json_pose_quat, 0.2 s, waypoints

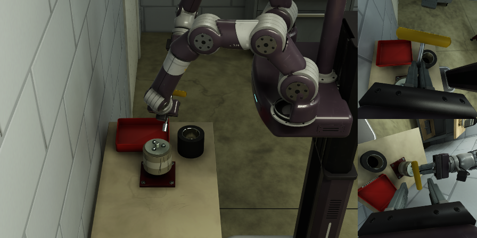R 400 -142 332, 17 71 -68, 13 67 73, 50. L 423 -46 241, -13 -67 -73, -98 22 -3, 8. Base. Camera 385 1450 1367, 0 -79 -61, -100 0 0
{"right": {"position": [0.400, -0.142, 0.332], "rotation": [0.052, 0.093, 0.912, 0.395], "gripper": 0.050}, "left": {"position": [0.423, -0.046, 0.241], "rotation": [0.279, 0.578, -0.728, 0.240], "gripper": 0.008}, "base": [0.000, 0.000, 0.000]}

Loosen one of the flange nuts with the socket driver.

{"right": {"position": [0.410, -0.107, 0.302], "rotation": [0.052, 0.092, 0.914, 0.392]}, "left": {"position": [0.424, -0.047, 0.241], "rotation": [0.278, 0.578, -0.729, 0.238], "gripper": 0.000}}
